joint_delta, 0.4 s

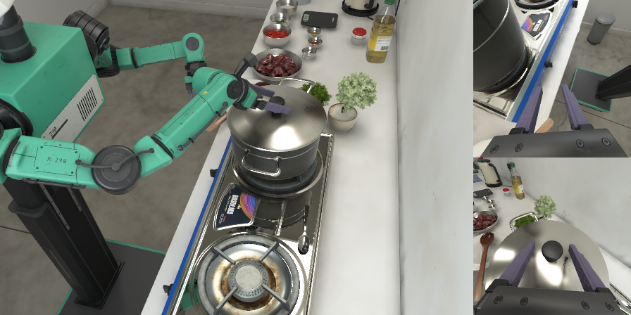R joints 69 -8 -63 62 -141 52 22, 553 254 313, 60 56 -58, 68 -73 0, 70. L joints -31 32 39 105 -99 93 -85, 316 304 160, 25 -56 -79, -91 -41 0, 40. Torso joints 863. Camera 678 -569 988, -19 65 -73, 97 25 -3

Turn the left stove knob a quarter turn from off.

R529581519679523616557500 L461430462613400411660500
